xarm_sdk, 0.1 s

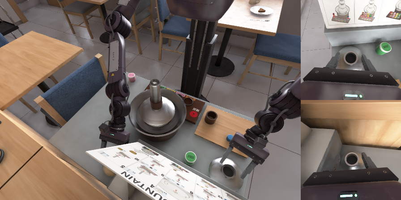R 739 -56 827, 75 16 -64, 22 -98 0, 68. L 536 368 828, 69 -14 -71, -21 -98 0, 68. Base. Camera 802 230 1455, -49 -37 -79, -52 85 -8
right.set_servo_cartesian([739.4, -56.2, 827.0, 179.6, -49.9, 12.7])
right.set_gripper_position(528)
left.set_servo_cartesian([536.1, 367.9, 827.6, -179.6, -44.8, -12.2])
left.set_gripper_position(523)
base.move(0.0, 0.0, 0.0)

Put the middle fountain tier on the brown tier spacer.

right.set_servo_cartesian([739.2, -56.0, 827.0, 179.7, -49.9, 12.7])
left.set_servo_cartesian([537.0, 367.2, 824.6, -179.5, -45.0, -12.4])
